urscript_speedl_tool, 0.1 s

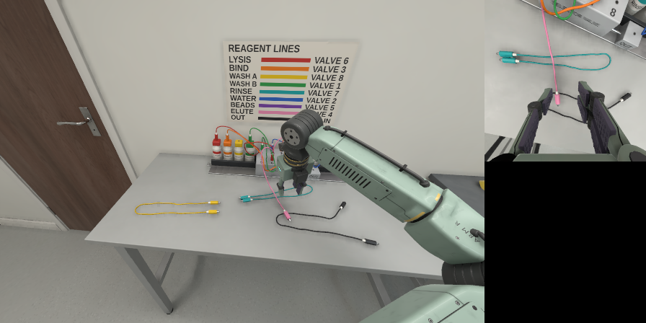R 153 412 424, 9 97 23, 96 -14 23, 45. Base. Head 6 36. Camera 1365, 0 58 81, 100 0 0

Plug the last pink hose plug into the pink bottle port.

speedl(in_tool([-0.048, -0.033, 0.076, 0.41, -0.70, -0.03]), a=5)
rq_move(160)
set_base([0.000, 0.000, 0.00])
set_head([0.00, 0.00])
